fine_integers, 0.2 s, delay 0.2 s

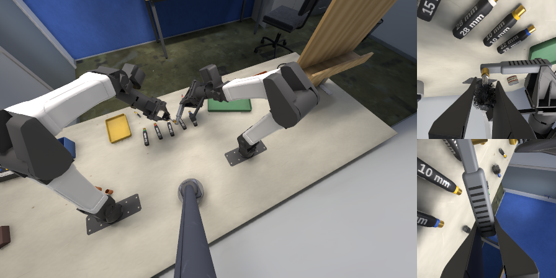R 368 -118 102, 64 56 -53, 21 53 82, 21. L 319 -22 121, -31 -60 -74, 55 -75 37, 28. Camera -102 -28 626, 42 -20 -88, -43 -90 0
36797,-11797,10245,6852,22657,11156,2110,31874,-2243,12148,24372,6375,-6477,2786

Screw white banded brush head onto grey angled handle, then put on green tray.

36723,-11778,10205,6861,22697,11169,1615,31778,-2397,12223,24631,4860,-6196,4353
